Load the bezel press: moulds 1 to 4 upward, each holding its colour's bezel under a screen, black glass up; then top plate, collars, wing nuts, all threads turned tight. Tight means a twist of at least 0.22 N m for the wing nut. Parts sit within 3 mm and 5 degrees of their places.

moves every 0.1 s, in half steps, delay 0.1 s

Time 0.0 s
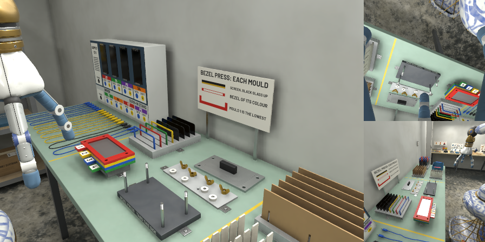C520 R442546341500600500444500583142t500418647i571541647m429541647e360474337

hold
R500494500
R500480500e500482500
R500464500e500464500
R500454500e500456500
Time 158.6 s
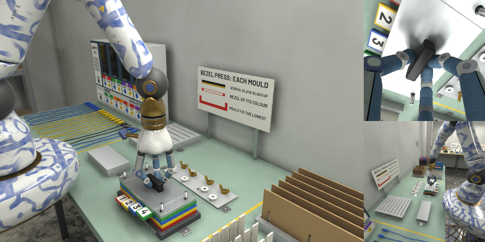C520 R482598404499600499578501562014t500478647i508508644m493509644e436468405

Ri510503502m489503502
Rt500499500
Rt500502501i505501502
R500482500t500502500m497500501
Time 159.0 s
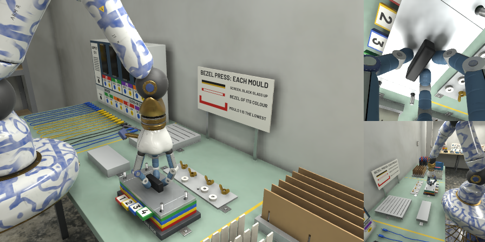C520 R482598404499600499578501562028t500475646i517511645m483511645e436468405

R500450500
R500446500
R500470500
hold
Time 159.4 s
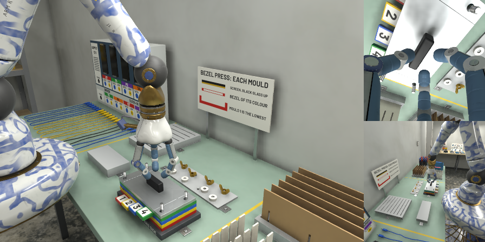C520 R482590404499600499578501562030t500477646i520511647m480511646e431465404

hold
hold
Rt500497501i503502501m497502501
R500500500t500483505i515509505m485509505
Rt500467505i533519505m467519505
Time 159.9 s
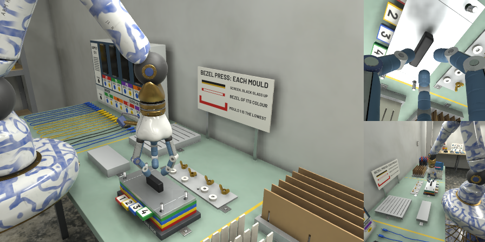C520 R482589404499600499578502562031t500476647i520512647m479512647e430465404

Rt500453500i543524500m458524500
Rt500460496i536521495m464521495
hold
Rt500489497
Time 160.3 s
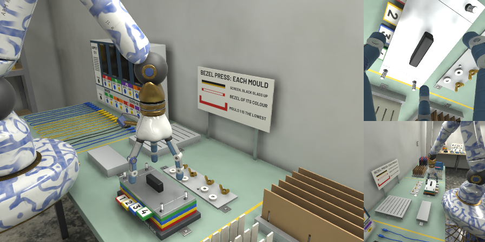C520 R482589404499600499578502562127t500428650i562536650m438535650e430465404

hold
hold
hold
R505502521501502498500t500509500i496497500m505497500
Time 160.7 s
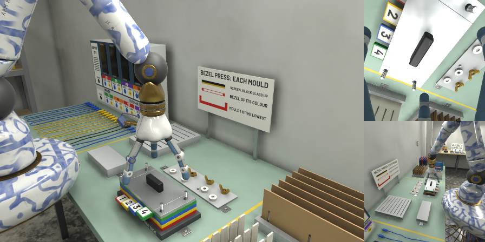C520 R482589404499600499578502562142t500417647i570541647m429541647e430465404

R511504544501504498500t500513500i491494500m510494500
R512506554500506500500t500511500i491494500m510494500
R512506554500506500500t500508499i491495499m509495499
R512506554500506500500t500506500i491495500m510495500
